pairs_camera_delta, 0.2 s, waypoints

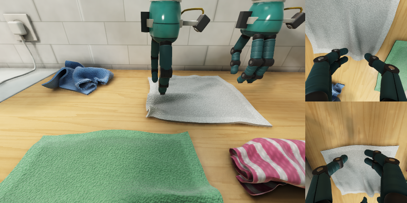R 230 -75 339, 0 84 54, -3 54 -84, 40, tips 0 -29 145, 12 28 146, -12 28 147. L 19 -47 301, -2 82 57, 7 56 -82, 39, tips 0 29 146, 12 -27 147, -12 -27 147. Base. Head 0 33. Camera 1062, 0 -84 -54

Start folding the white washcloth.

R: position x=-7 y=+2 z=+5 rotation rx=+0.1 ry=+0.0 rz=+0.0 grip=+1 index index_x=+0 index_y=+0 index_z=+0 middle middle_x=+0 middle_y=+1 middle_z=+0 | L: position x=+3 y=-10 z=+20 rotation rx=-0.5 ry=+2.9 rz=+0.9 grip=+1 thumb thumb_x=+0 thumb_y=+0 thumb_z=+0 index index_x=+0 index_y=-1 index_z=+0 middle middle_x=+0 middle_y=-1 middle_z=+0 | base forward=+0 left=+0 turn_left=+0.0
